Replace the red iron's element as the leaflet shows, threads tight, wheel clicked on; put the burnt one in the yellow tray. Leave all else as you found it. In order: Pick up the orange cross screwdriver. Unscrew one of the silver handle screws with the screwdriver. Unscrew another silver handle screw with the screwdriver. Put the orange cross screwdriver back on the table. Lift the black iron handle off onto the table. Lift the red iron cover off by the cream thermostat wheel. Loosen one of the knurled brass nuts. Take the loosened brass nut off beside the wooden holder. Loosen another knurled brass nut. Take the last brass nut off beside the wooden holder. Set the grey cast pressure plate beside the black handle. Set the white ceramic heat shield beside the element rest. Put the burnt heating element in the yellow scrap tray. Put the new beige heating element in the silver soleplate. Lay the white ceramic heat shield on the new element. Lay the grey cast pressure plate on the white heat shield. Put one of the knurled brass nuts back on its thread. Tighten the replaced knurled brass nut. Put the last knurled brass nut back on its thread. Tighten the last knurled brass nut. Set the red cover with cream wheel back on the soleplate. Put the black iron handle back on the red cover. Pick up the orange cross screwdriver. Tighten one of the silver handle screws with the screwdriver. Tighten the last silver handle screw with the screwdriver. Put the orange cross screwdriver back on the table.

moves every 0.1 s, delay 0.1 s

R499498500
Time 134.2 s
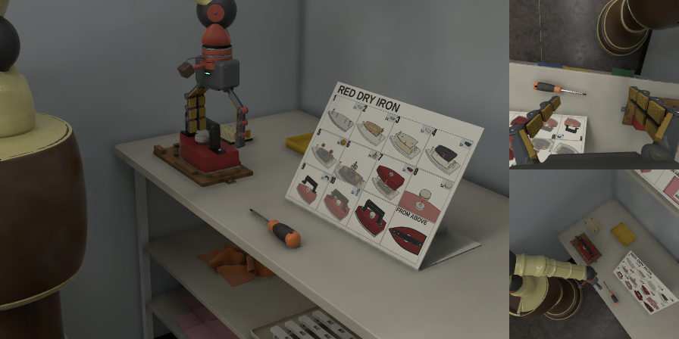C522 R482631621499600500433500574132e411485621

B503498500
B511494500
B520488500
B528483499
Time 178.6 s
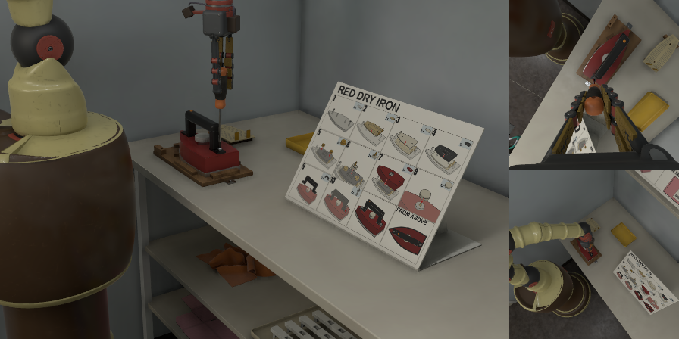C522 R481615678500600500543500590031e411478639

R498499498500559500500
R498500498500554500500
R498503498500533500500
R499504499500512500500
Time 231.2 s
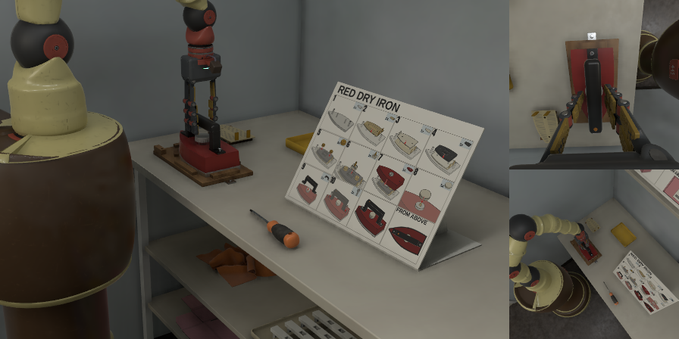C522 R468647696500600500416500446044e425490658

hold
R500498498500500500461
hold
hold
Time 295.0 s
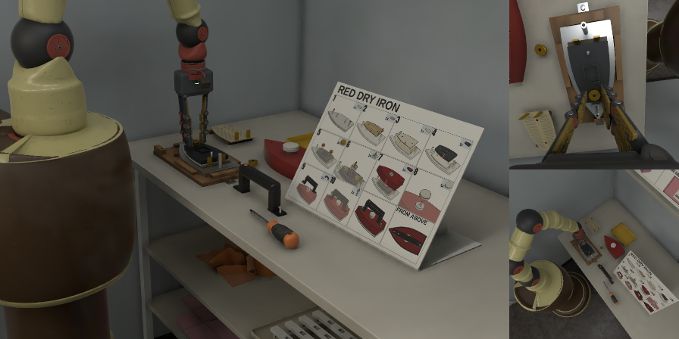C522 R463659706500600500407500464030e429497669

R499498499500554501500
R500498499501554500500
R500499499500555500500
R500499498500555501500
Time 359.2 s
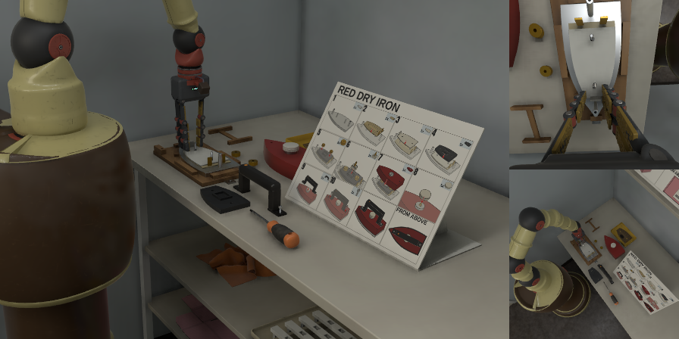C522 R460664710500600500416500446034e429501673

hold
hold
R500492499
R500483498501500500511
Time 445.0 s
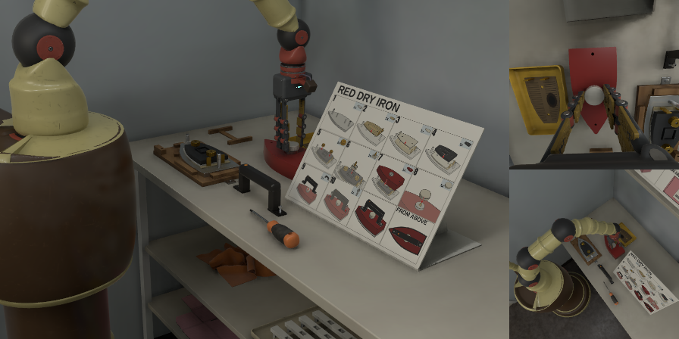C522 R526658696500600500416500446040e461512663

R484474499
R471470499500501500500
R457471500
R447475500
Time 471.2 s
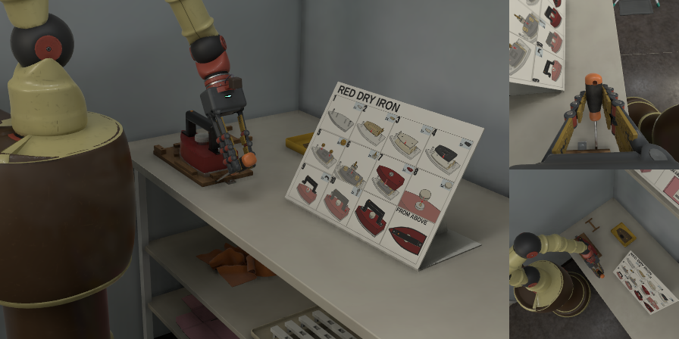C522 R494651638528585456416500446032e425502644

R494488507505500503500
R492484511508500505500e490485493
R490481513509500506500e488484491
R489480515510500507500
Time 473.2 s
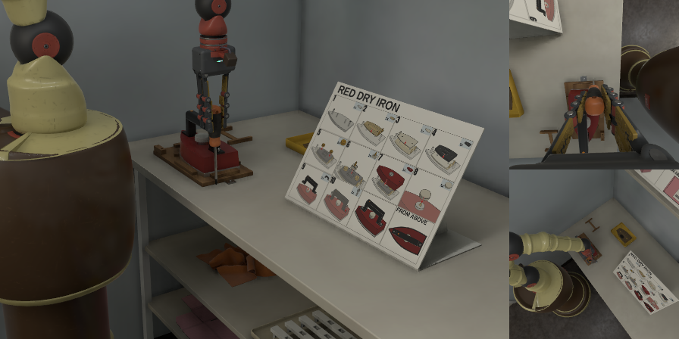C522 R478635664500600500416500446031e416485638

hold
R500498498
R501495496
R504492491
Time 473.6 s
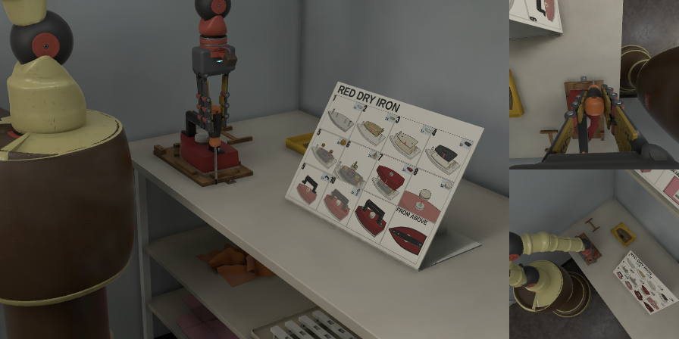C522 R478635663500600500416500446031e416485637

R506491488
R506492489
R505495492
R503497495
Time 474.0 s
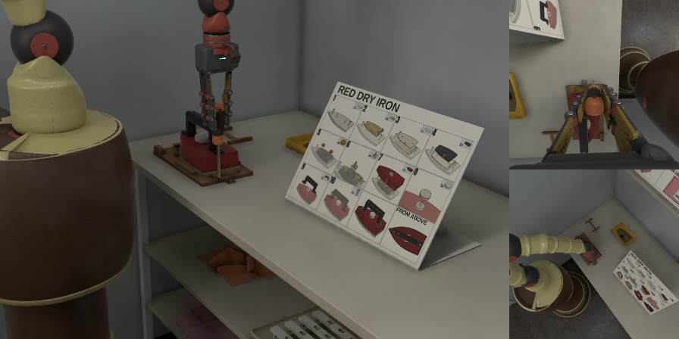C522 R480632659500600500416500446031e415484636

hold
hold
hold
R498492500
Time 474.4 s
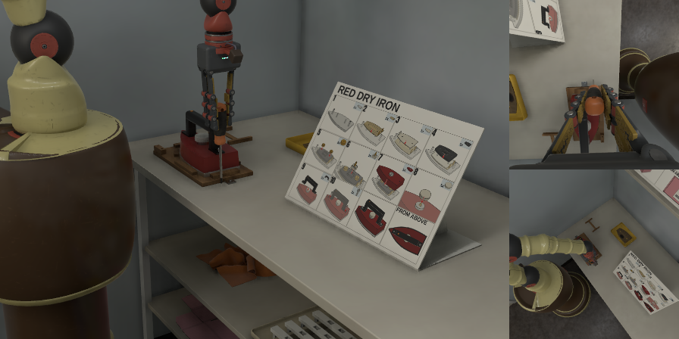C522 R481632658500600500416500446031e415484636

R498483501500499500500
R496471506500494500500
R492462513500488500500
R487455522500481500500
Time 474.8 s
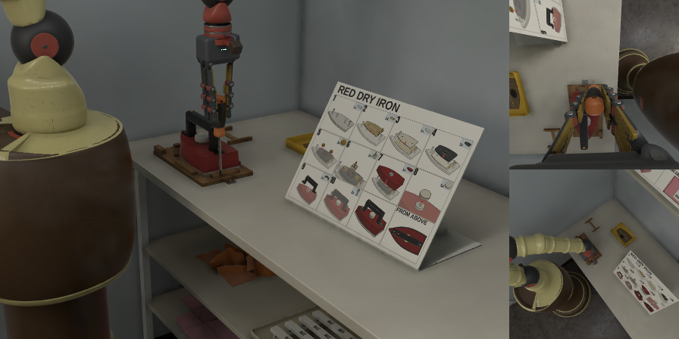C522 R480625660500600500418500443031e410482634

R483453530500474501500
R482453534500470501500
R482456537500468501500
R480465540501465501500
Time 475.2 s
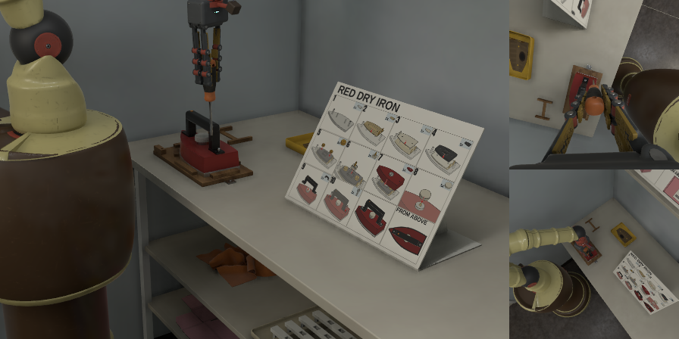C522 R474606672501600499443500418031e398477631

R477476544501462501500
R475487549501458501500
R474496552501455501500
R474503550501456501500
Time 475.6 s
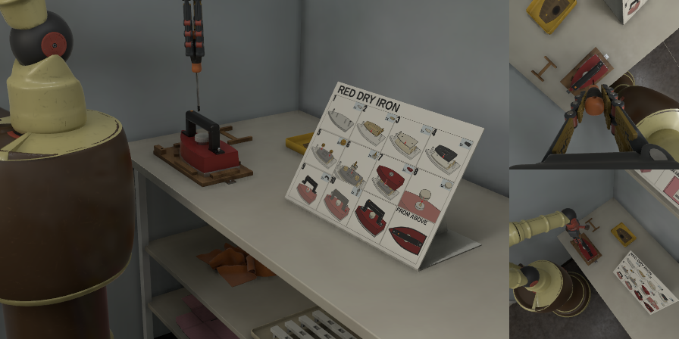C522 R465595691501600499496499400031e395475631

R476508546501459501500
R481520536501468501500
R487531524501478501500
R493530512501487501500
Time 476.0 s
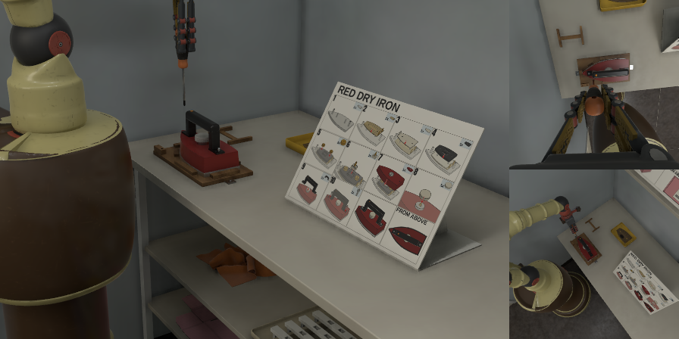C522 R455599711501600499552498415031e400477640

R497521505502494500500
R499511500
hold
R500498499500500500500
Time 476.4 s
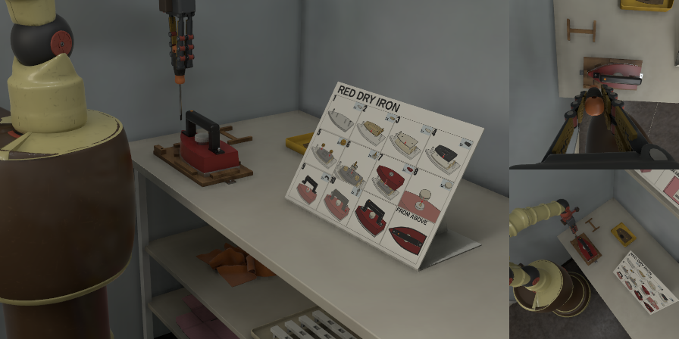C522 R453610715500600500562500422031e403479645

hold
R501500499
R505502499
R508504499
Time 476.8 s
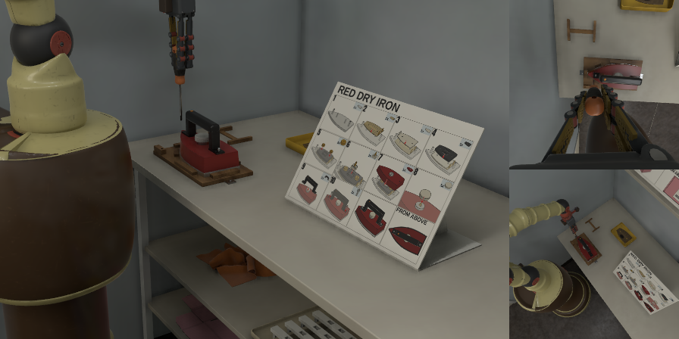C522 R453610715500600500562500422031e403479646

R510507499
R509509499
R505509499
R501508498
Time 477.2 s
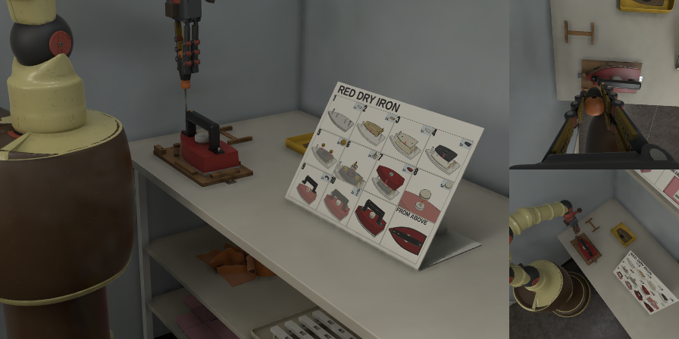C522 R457613715500600500562500422031e407480649

R499505498
R499503498
hold
hold
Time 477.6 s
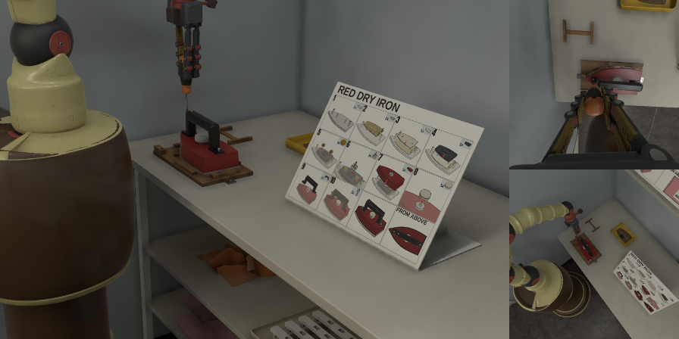C522 R457616715500600500562500422031e408481650

R499501499500523500500
R498501499500546500500
R498501498501554500500
R498501498501554500500
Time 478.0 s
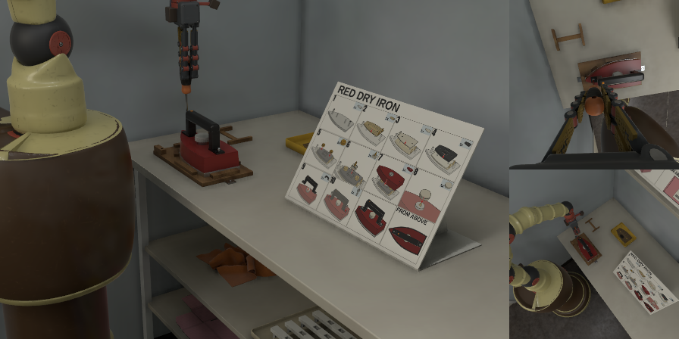C522 R457616715500600499533499406031e408481650

R498501499501555500500
R498501500501555500500e500503501
R498501500501554501500
R499501500502554501500
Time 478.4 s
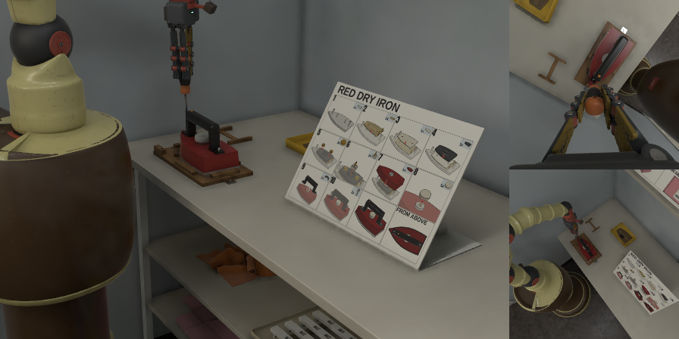C522 R456616715501600499444499417031e407482650

R499501500502555500500
R499501500502555500500
R499501501502554500500
R500501501502554500500
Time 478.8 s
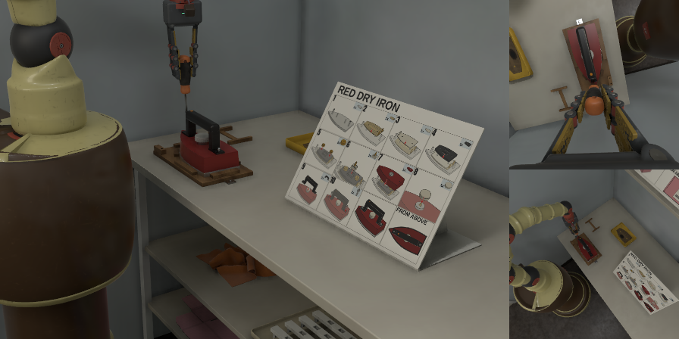C522 R456616716501600498403500475031e407482650

R500500500502555500500
R500500500502555500500
R501500500502554500500
R501500500502554500500
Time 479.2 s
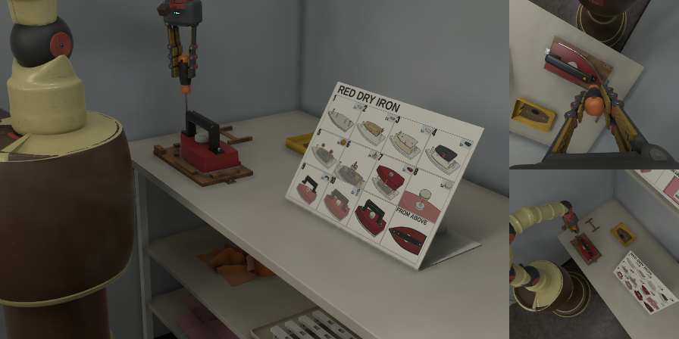C522 R456616716501600499416501554031e407482651

R501500499502555500500
R501500499502555500500
R501500499502554500500
R501500499502554500500
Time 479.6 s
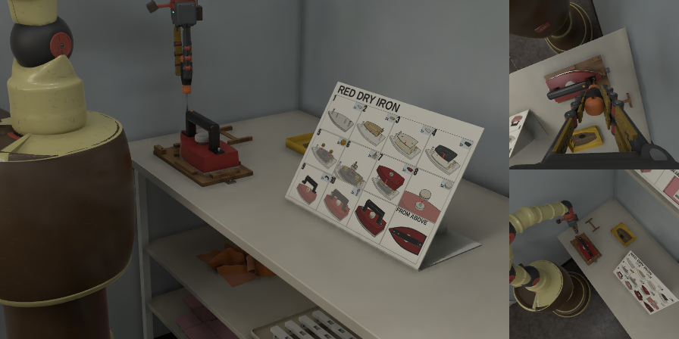C522 R457617717501600499483501599031e408482651

R501500499502555500500
R501500499502555500500
R501500498502554500500
R501500498502554500500
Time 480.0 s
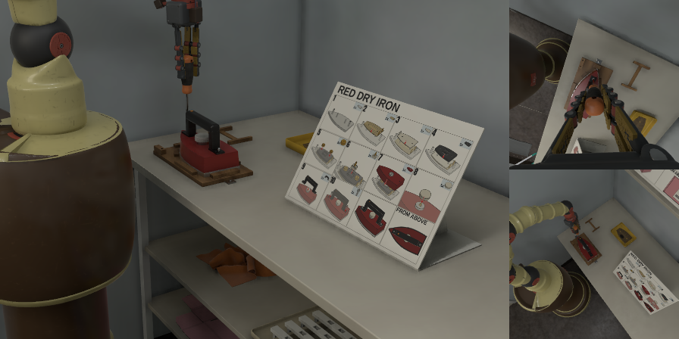C522 R457617717500600498561501579031e408482651

R501500498502555500500
R501500498502555500500
R500500498501554499500
R500500498501550499500
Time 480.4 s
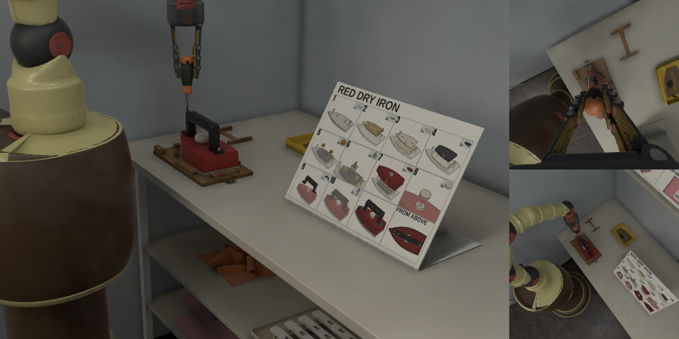C522 R458617716499600499600501508031e408482651

R500500498501532499500
hold
hold
hold
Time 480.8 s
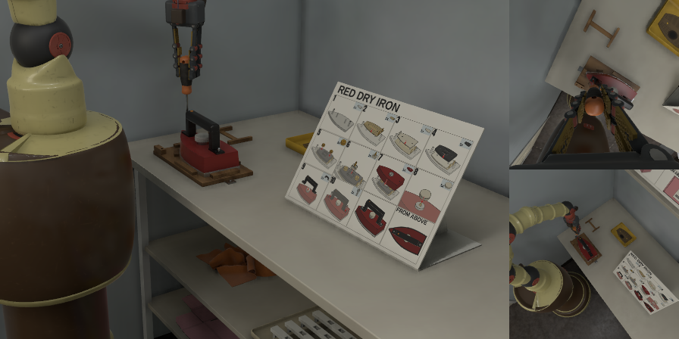C522 R458617716500600499592500460031e408482651

R500496499
R500493498501496499500
R500493499501476500500
R499496499500454500500
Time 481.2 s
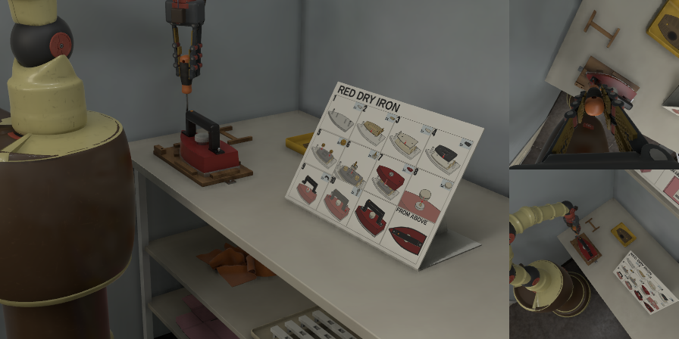C522 R458616716500600499593500463031e408481650

R499498500500443500500
R499498500500442500500e501503502
R499498500500442500500
R499498499500442500500
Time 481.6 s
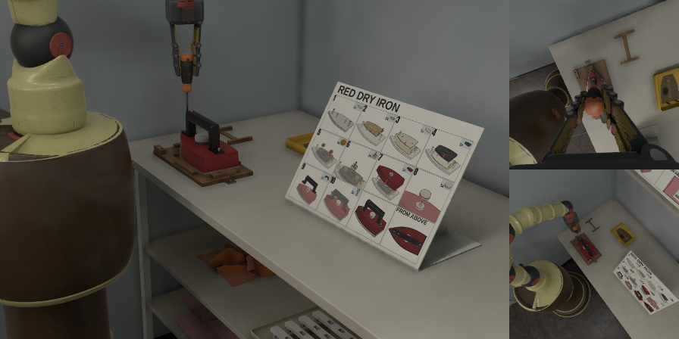C522 R457615716500600500588500548031e407482650

R499498499500442500500
R498499499499442500500
R498498499499442500500
R499498499500442500500
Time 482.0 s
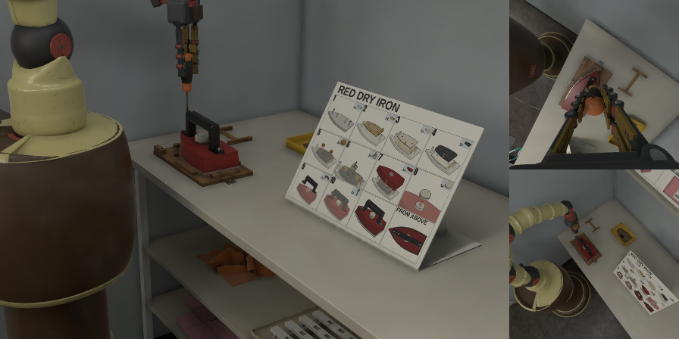C522 R457615717500600500529500596031e407481650

R499498498500442500500
R499498497500442500500
R499498497500442500500
R499499498500442500500
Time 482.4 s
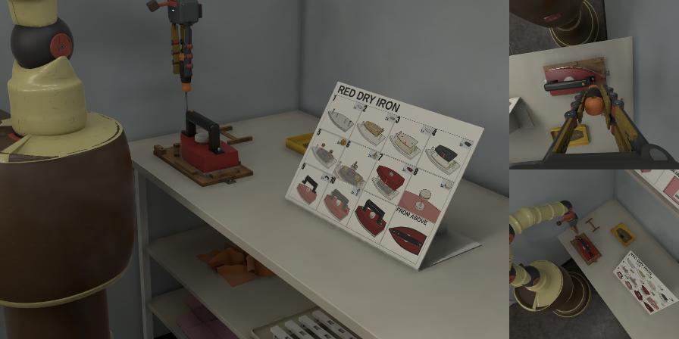C522 R456615716500600500445500583031e407481650

R499498498500442500500
R500498497500442500500
R500498497500442500500
R500499497500441499500
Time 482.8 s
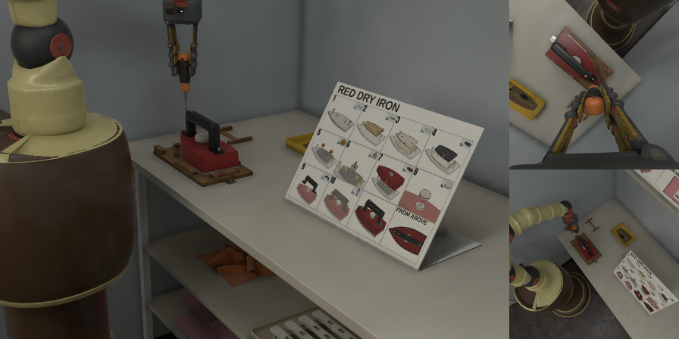C522 R456615716500600500401500511031e407481649

R500498497500441499500
R501498497500442500500
R501499498500442500500
R501501498500446500500
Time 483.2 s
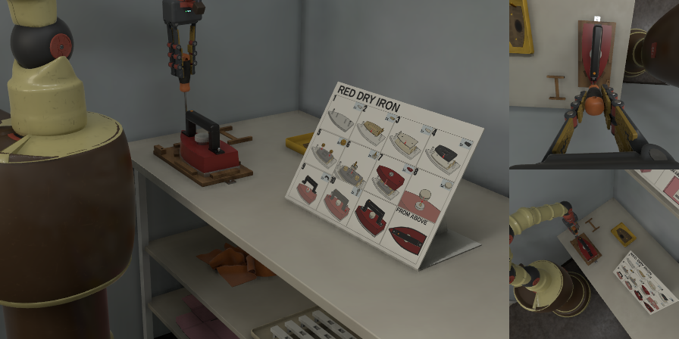C522 R456615715500600500429500430031e407481649

R501503498500466499500
R500504498
R499502499500498500500
hold
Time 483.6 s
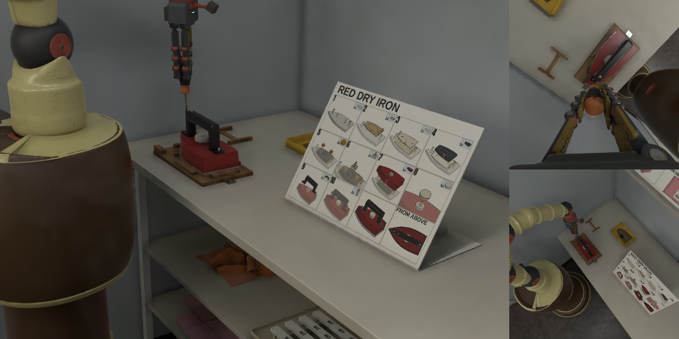C522 R457617715500600500473500404031e407481650

hold
R500501498
hold
R500501498501501500500
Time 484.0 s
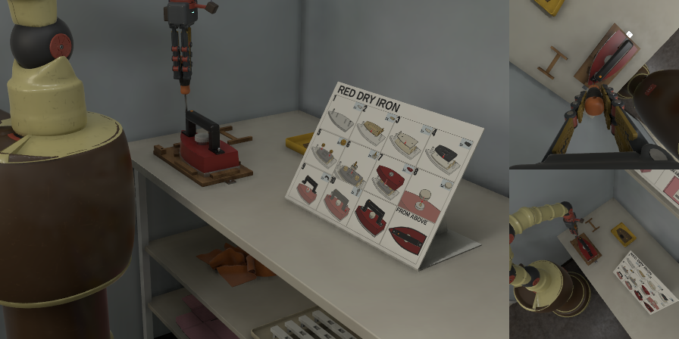C522 R457617715500600499474499403031e407481650

R499501499501518500500
R499501499501542500500
R499501500501555500500
R500501499501558501500
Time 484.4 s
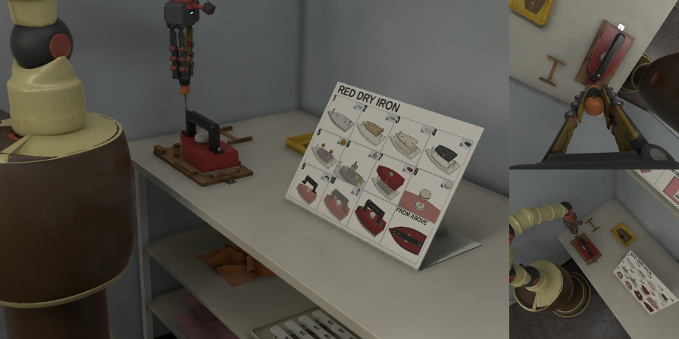C522 R456617715501600499446500416031e407481650

R500501499501558501500
R499501499501559500500
R499501500501559500500
R500501500501558500500
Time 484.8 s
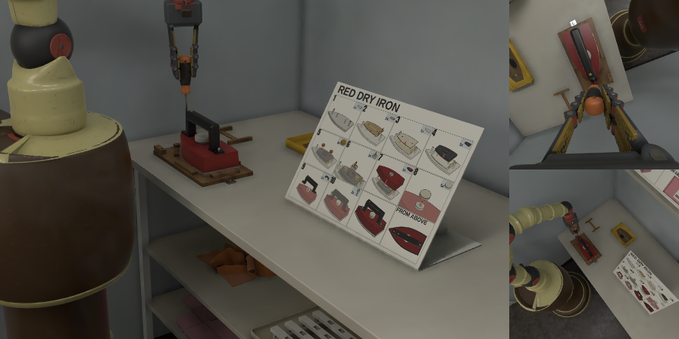C522 R456617716500600499401500487031e407481650

R500501500501558501500
R500501499501559500500
R500501499502559500500
R501501499502558500500
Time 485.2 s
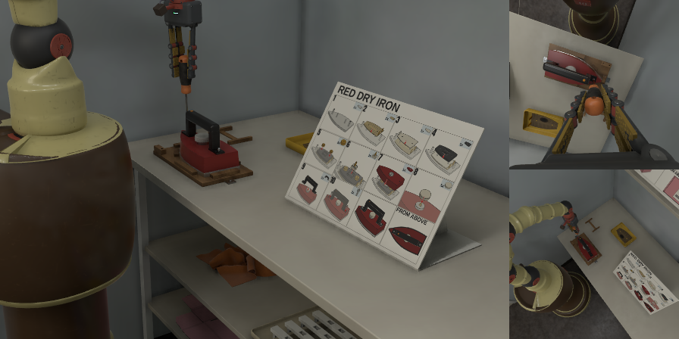C522 R456617716501600499427501569031e408481651

R501501499502558501500
R502501499502558501500
R501501499501558500500
R501501499501558500500
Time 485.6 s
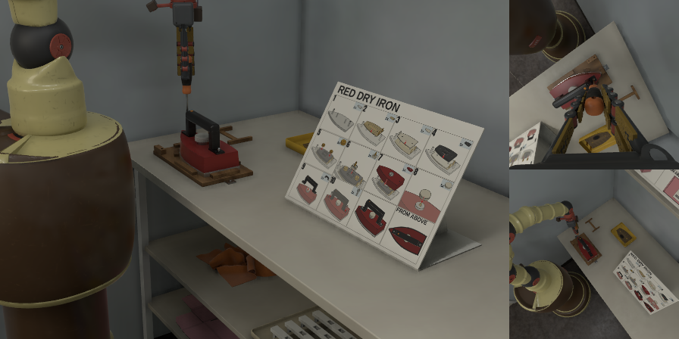C522 R457617716500600499507501600031e408481651

R501501498501558500500
R501501498502558500500
R500501498501558499500
R500501498501559499500
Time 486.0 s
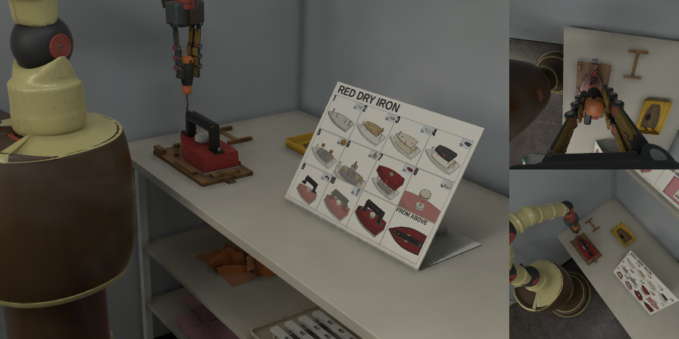C522 R457617716500600499581501558031e408481651

R500501498501558499500
R500501497501557500500
R500501497501541500500
R500501498501517500500
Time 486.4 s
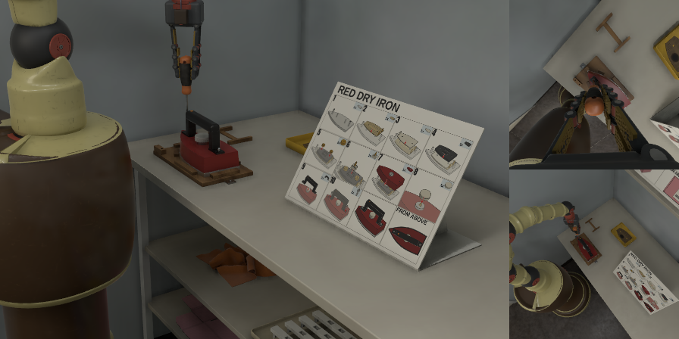C522 R457617716500600499597500475031e408481651

hold
R500501499500500500500
hold
hold
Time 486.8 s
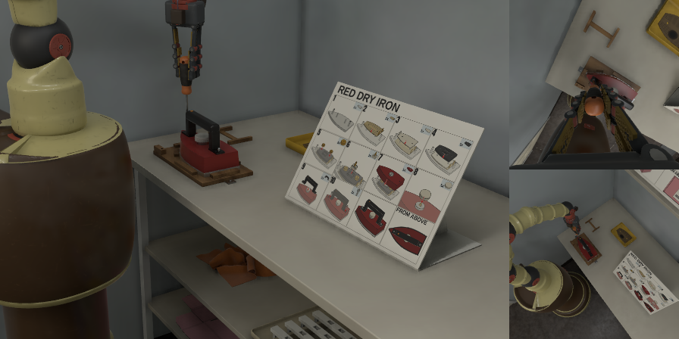C522 R457617716500600500592500460031e408481651

R499498498
R499494498500499499500
R499493499500482500500
R500494500500458500500
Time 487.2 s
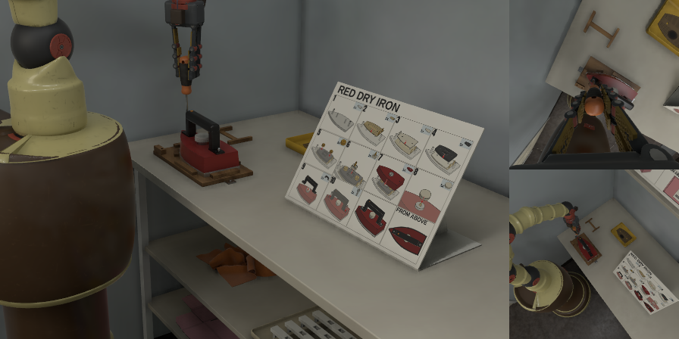C522 R457616716500600500592500460031e408481650

R500497500500445500500
R499498500500442500500
R499498500500442500500
R499498499500442500500
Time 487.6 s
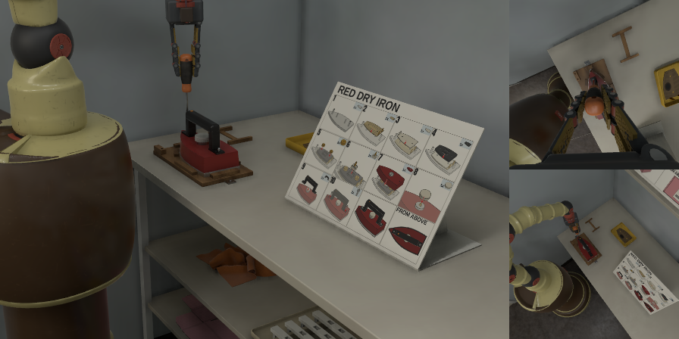C522 R457615716500600500595500532031e407481650

R499498499500442500500
R498498499500442500500
R499498498500442500500
R499498498500442500500
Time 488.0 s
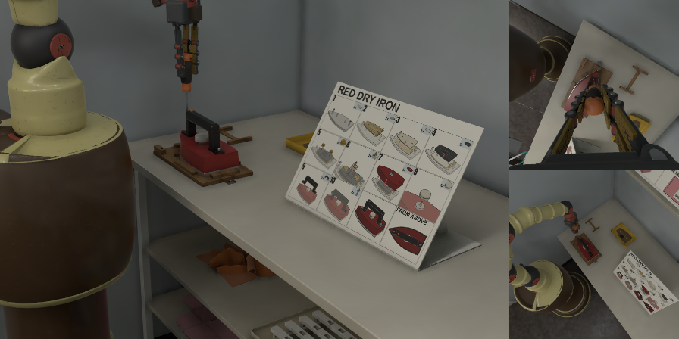C522 R457615717500600500535500594031e407481650

R499498498500442500500
R499498498500442499500
R499498497500442499500
R500498497500442500500
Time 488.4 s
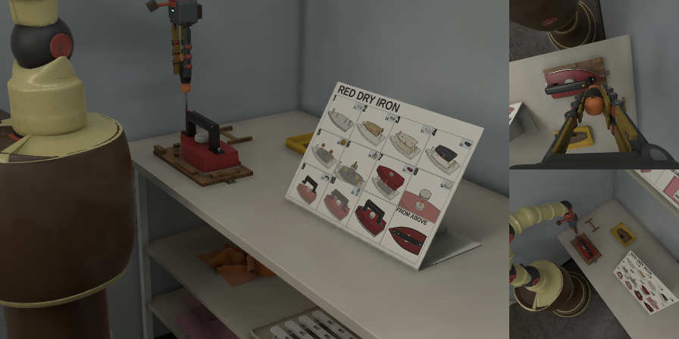C522 R456615716500600500451500587031e407480650

R500499497499442500500
R501499497499442500500
R501498498500441500500
R501498498500441500500
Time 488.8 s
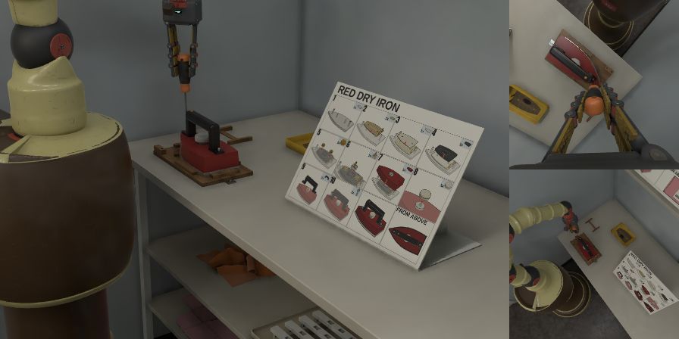C522 R456616716500600499402500517031e407480650

R500498498500442500500
R500498498500442500500
R501499498500442500500
R501500498500443500500
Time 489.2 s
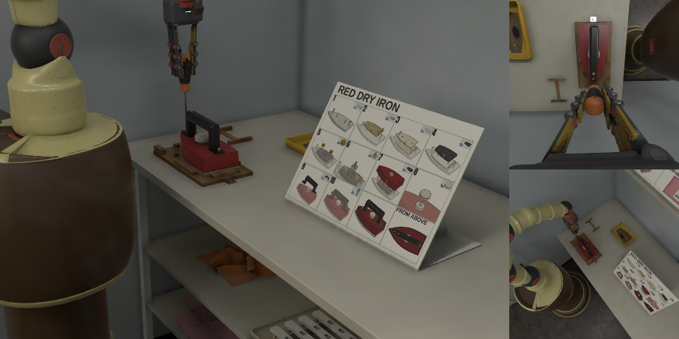C522 R456615715500600499424499435031e407480650

R501502498500459500500
R501504499501483500500
R500503498
R499501498500500500500
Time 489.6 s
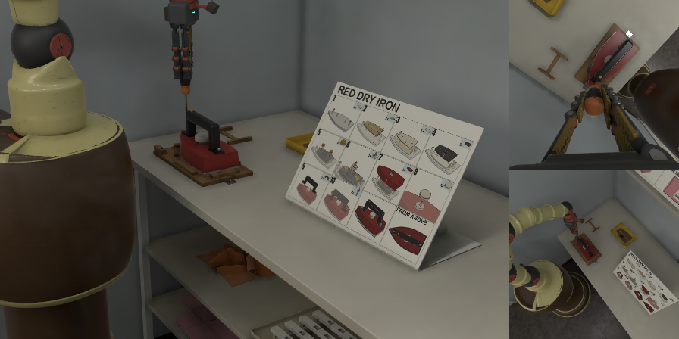C522 R457617715500600500473500404031e408481650

hold
hold
hold
hold
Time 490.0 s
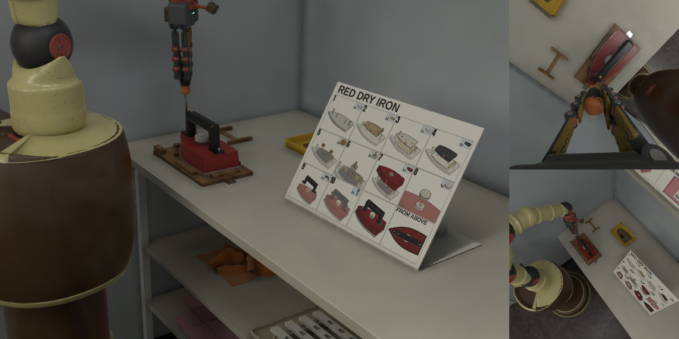C522 R457617715501600500473500404031e408481650

R499501498501524500500
R499501499501549500500
R499501499500558500500
R499501500501558501500
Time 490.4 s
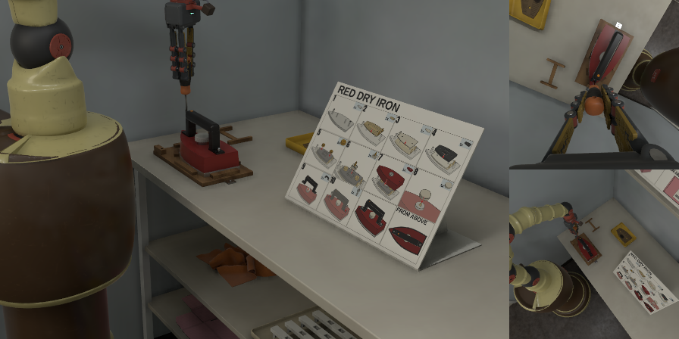C522 R457617715501600500433500426031e408481651

R499501499501558501500
R499501499501559500500
R499501499501559500500
R499501499501558501500
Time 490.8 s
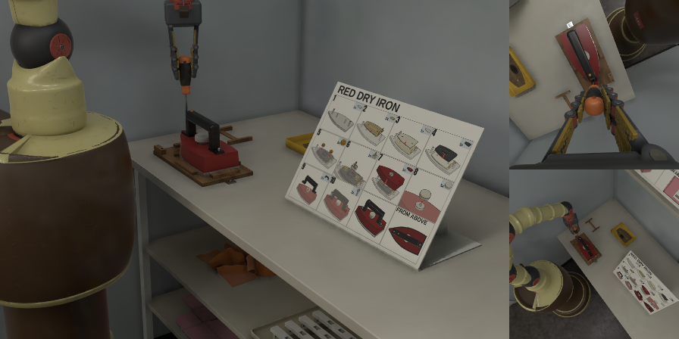C522 R456617716501600499400501494031e408481651

R500501499501558501500
R500501499501558501500
R500501500501558501500
R500501500501558500500
